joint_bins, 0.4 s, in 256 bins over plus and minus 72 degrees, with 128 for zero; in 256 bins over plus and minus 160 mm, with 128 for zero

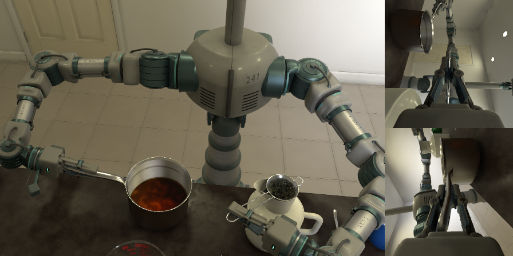R joints 115 94 -121 100 -16 81 -7, 357 -360 136, 0 97 -24, 0 -24 -97, 14. L joints 81 33 -77 74 -12 81 4, 486 26 208, -51 -86 1, 1 0 100, 1. Torso joints 337. Base. Camera 930 -23 905, -70 -8 -71, -11 99 0

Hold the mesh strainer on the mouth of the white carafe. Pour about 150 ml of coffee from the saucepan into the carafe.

135 132 148 134 126 130 156 1 128 128 128 128 128 128 128 0 128 128 128 128
